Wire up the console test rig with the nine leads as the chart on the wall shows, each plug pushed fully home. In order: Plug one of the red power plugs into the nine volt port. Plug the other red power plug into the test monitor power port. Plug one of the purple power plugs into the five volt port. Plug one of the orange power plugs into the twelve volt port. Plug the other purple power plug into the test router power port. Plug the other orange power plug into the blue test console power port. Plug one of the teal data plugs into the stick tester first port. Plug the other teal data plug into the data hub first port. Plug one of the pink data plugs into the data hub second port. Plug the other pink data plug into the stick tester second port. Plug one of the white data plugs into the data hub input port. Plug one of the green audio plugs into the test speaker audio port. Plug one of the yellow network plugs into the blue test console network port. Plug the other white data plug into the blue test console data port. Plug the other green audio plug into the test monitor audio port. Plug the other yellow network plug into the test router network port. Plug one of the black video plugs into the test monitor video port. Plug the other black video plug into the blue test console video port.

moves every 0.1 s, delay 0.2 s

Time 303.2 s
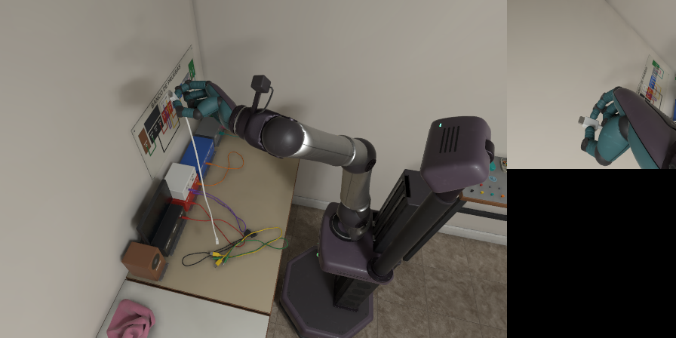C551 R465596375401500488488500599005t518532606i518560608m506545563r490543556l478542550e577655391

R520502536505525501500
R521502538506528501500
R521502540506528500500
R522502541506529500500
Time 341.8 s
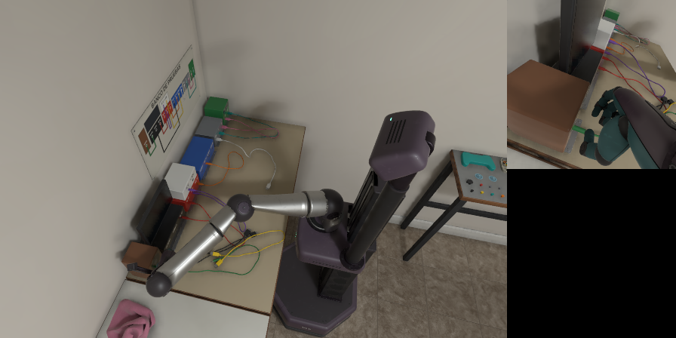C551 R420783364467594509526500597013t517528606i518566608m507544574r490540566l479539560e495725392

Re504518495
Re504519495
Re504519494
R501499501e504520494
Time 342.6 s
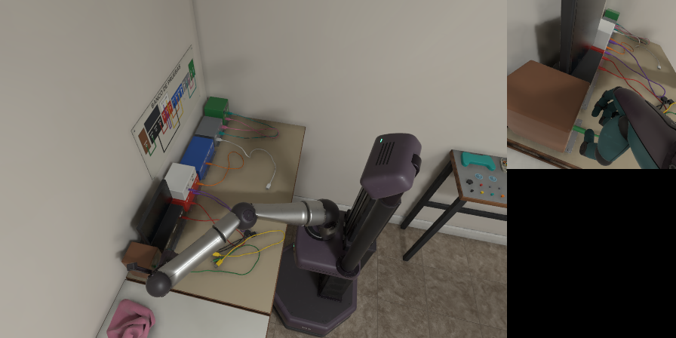C551 R419783364466594509526500597013t517528606i518566608m507544574r490540566l479539560e497736391

Re504516492
R502500501e503515493
Re502512494
R501500501500500500500
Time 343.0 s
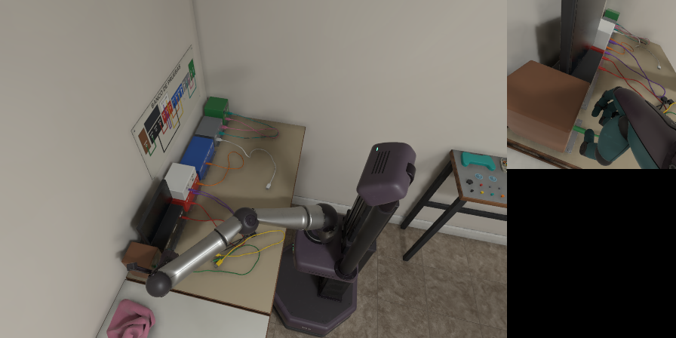C551 R419783364466594509526500597013t517528606i518566608m507544574r490540566l479539560e499741389

R501500501e501508495
hold
hold
hold
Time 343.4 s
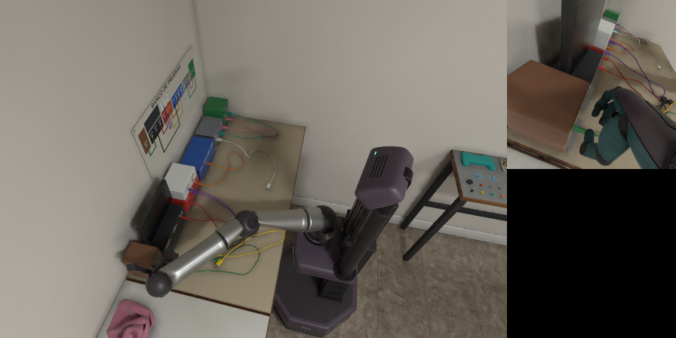C551 R420783364467594509526500597013t517528606i518566608m507544574r490540566l479539560e500744388

hold
R510499503500494500500
R520500506500489501500e507466538
R531500510500483501500e515450551
R540502512500480501500e527441550
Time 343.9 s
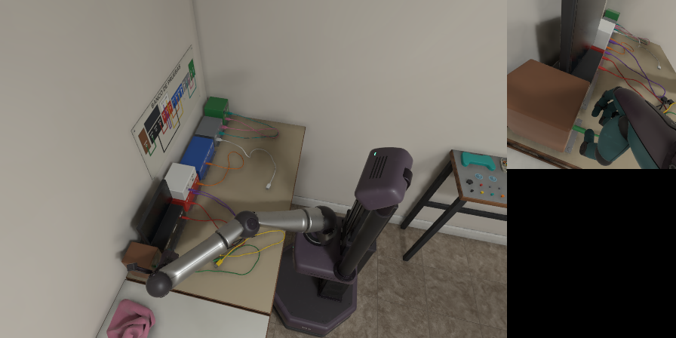C551 R420784363467594509525499597013t517528606i518566608m507544574r490540566l479539560e500744388

R545504514499477500500e535441547
R548505515499475499500e539446546
R549505516500474499500e540454545
R549504515500474499500e540460542
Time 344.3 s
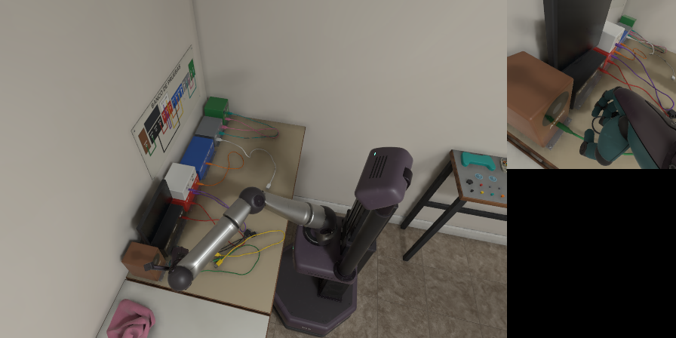C551 R430784366464593502504500600013t517528606i518566608m507544574r490540566l479539560e506726405

R549504514500474500500e542465539
R549504514500474500500e545467536
R548505514500474500500e549470534
R548505514500474500500e552472530
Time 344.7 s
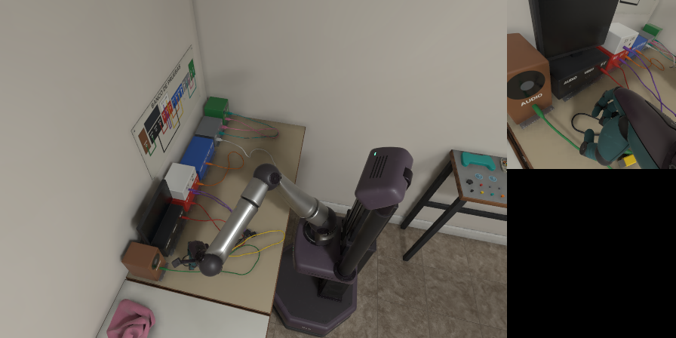C551 R445785371465593491475500597013t517528606i518566608m507544574r490540566l479539560e520712419

R547507513499474500500e554475527
R546511513499474500500
R542517512500475500500
R535525510500478500500
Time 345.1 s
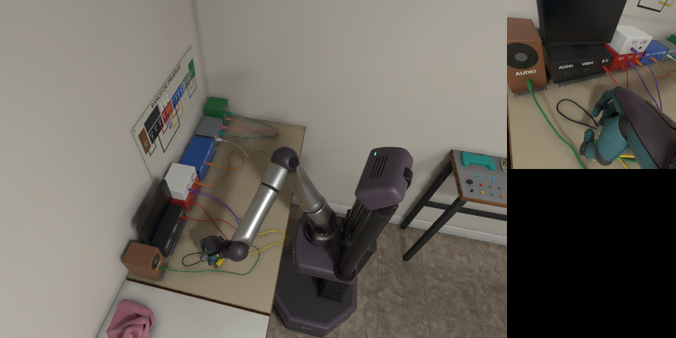C551 R460787375468593481448500586013t517528606i518566608m507544574r490540566l479539560e536703429

R526526507500483499500
R516519504
hold
R503503501
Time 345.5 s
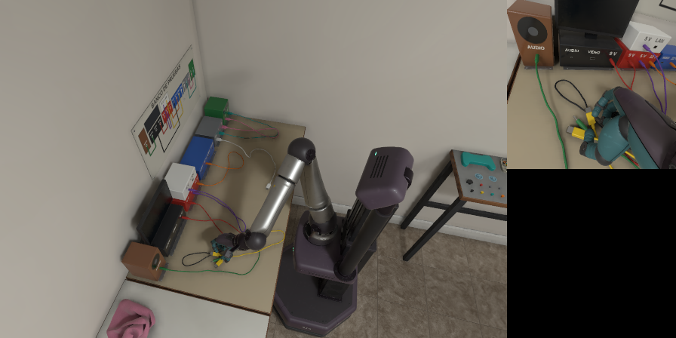C551 R472794378474593473428500570013t517528606i518566608m507544574r490540566l479539560e549698434

hold
hold
hold
hold
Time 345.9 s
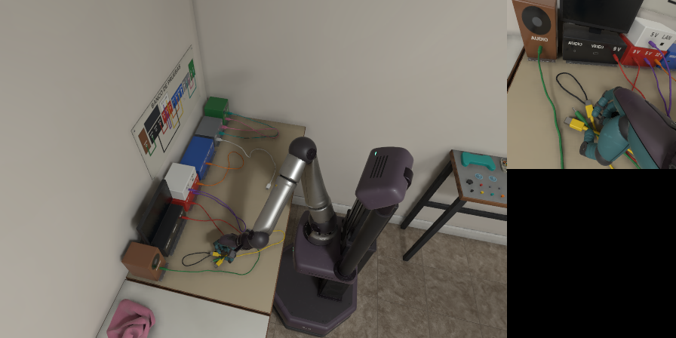C551 R474797378476593472426500567013t517528606i518566608m507544574r490540566l479539560e549698435

hold
R500499501
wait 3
R497505492500500502500e484506499
R494511485501500503500
R494516484
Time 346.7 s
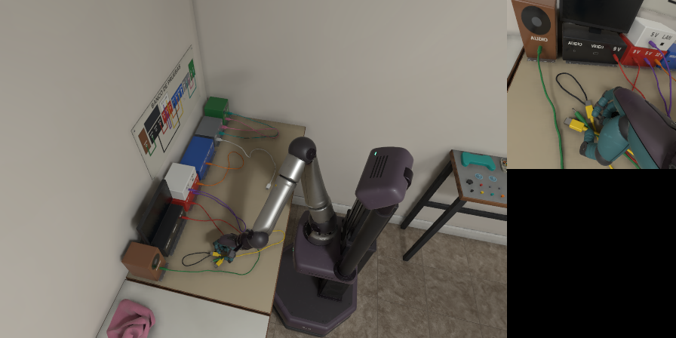C551 R474797378476593472426501567013t517528606i518566608m507544574r490540566l479539560e549698435

R496516488
R501511493500498501500
R505506494500495500500
R507503495500492500500
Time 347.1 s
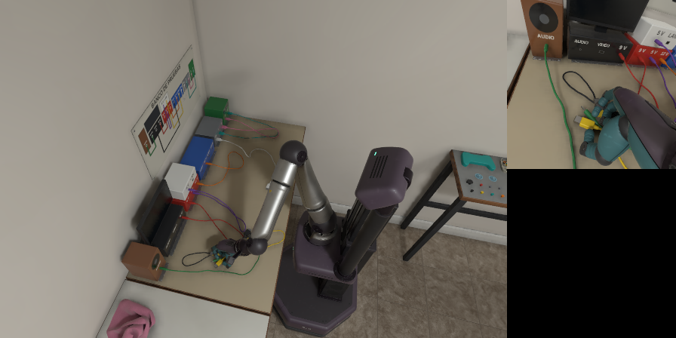C551 R472801374474593473426498567013t517528606i518566608m507544574r490540566l479539560e541701433

R508503494500491500500
R508503494500491500500
R508502494500491500500i499500500
R509502493500491500500
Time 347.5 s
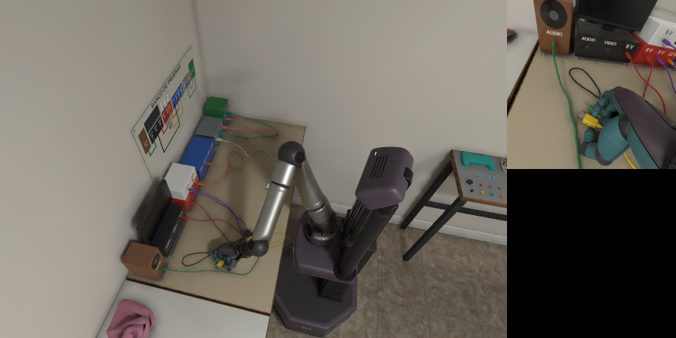C551 R473803372475593472421498562013t517528606i518566607m507544574r490540566l479539560e540702433

R509502493499491500500
R507503495499493500500
R505504497499495500500
hold
